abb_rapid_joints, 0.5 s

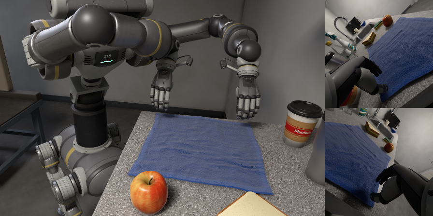R joints 141 -4 -100 110 -88 107 -24, 508 84 966, 0 0 -100, 69 -72 0, 30, tips 13 18 104, 18 60 105, 4 61 105, -10 61 102, -23 62 92. L joints -29 118 56 103 111 -45 -15, 682 249 966, 1 0 -100, -69 72 0, 30, tips 13 -18 105, 17 -60 105, 4 -61 106, -10 -61 102, -23 -63 92. Torso joints 138. Camera 1056 -369 1300, -70 56 -44, 61 79 4
T_ROB_R: MoveAbsJ [141.0,-4.0,-99.5,110.2,-87.8,107.2,-23.8], vmax, fine, tool0;
T_ROB_R: g_MoveTo 30.5;
T_ROB_R: Set_thumb [12.6,17.7,104.1];
T_ROB_R: Set_index [17.7,60.4,105.2];
T_ROB_R: Set_middle [3.5,61.1,104.8];
T_ROB_R: Set_ring [-10.4,61.2,102.3];
T_ROB_R: Set_little [-23.2,62.4,91.8];
T_ROB_L: MoveAbsJ [-29.4,117.6,55.9,102.6,111.2,-44.6,-15.4], vmax, fine, tool0;
T_ROB_L: g_MoveTo 30.1;
T_ROB_L: Set_thumb [12.7,-18.2,105.0];
T_ROB_L: Set_index [17.3,-60.4,105.2];
T_ROB_L: Set_middle [3.5,-61.4,105.7];
T_ROB_L: Set_ring [-10.4,-61.2,102.2];
T_ROB_L: Set_little [-23.2,-62.7,92.0];
Set_torso [138.4];

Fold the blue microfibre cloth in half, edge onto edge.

T_ROB_R: MoveAbsJ [138.9,-6.9,-99.1,109.7,-88.2,108.2,-21.1], vmax, fine, tool0;
T_ROB_R: g_MoveTo 30.7;
T_ROB_R: Set_thumb [12.8,17.9,104.0];
T_ROB_R: Set_index [17.6,60.4,105.6];
T_ROB_R: Set_middle [3.5,61.2,104.8];
T_ROB_R: Set_ring [-10.4,61.6,102.3];
T_ROB_R: Set_little [-23.1,62.9,91.0];
T_ROB_L: MoveAbsJ [-29.4,114.4,54.9,104.2,110.5,-44.8,-17.0], vmax, fine, tool0;
T_ROB_L: g_MoveTo 30.5;
T_ROB_L: Set_thumb [12.5,-18.2,105.3];
T_ROB_L: Set_middle [3.5,-61.3,105.7];
T_ROB_L: Set_ring [-10.4,-61.7,102.2];
T_ROB_L: Set_little [-23.3,-62.3,92.0];
